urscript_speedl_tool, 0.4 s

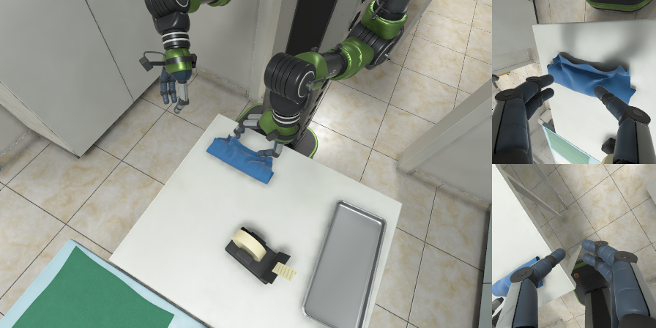R -154 568 459, -21 94 -27, -55 12 83, 24, tips 0 -21 146, 12 20 147, -12 20 146. L 54 593 360, -47 87 13, 73 46 -50, 60, tips 0 39 146, 12 -38 147, -12 -38 147. Base. Camera 669, 6 89 45, 100 -7 0

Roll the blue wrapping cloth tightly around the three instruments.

speedl(in_tool([0.000, 0.000, 0.000, 0.00, 0.00, 0.00]), a=5) # right
rq_move(206) # right
set_thumb([0.000, 0.000, 0.000]) # right
set_index([0.000, 0.000, 0.000]) # right
set_middle([0.000, 0.000, 0.000]) # right
speedl(in_tool([-0.032, -0.023, 0.016, -0.26, 0.55, 1.56]), a=5) # left
rq_move(133) # left
set_thumb([0.000, 0.000, 0.000]) # left
set_index([0.000, 0.000, 0.000]) # left
set_middle([0.000, 0.000, 0.000]) # left
set_base([0.000, 0.000, 0.000])
